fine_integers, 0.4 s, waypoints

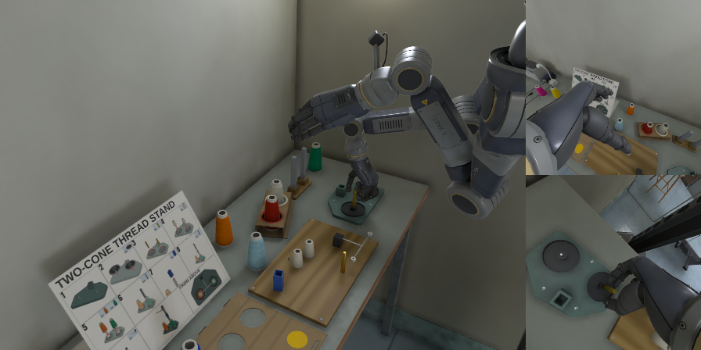R 471 -214 73, 38 4 -93, -92 -9 -38, 26, tips 15 26 124, 24 67 125, 6 67 125, -10 41 66, -22 39 59. L 452 119 452, 44 -41 -80, -73 -69 -4, 96, tips 15 12 123, 21 -106 124, 4 -106 125, -13 -107 122, -28 -104 102. Base. Camera 78 919 865, 47 -71 -53, -84 -54 -2
47082,-21388,7307,-20911,19051,-3704,2612,1519,2612,12431,2370,6725,12519,575,6724,12490,-996,4065,6555,-2159,3887,5939,45196,11900,45237,25550,-11237,8801,9600,1502,1198,12309,2111,-10565,12424,399,-10618,12530,-1257,-10691,12154,-2816,-10436,10222,0,0,0

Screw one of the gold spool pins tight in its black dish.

47108,-21389,7308,-20885,19079,-3714,1393,1528,3293,12434,2371,6031,12525,630,6131,12494,-1002,4074,6536,-2133,3882,5943,45189,11913,45232,25552,-11238,8798,9600,1501,1195,12310,2112,-10562,12425,399,-10616,12531,-1257,-10691,12154,-2816,-10435,10223,-3,11,-3
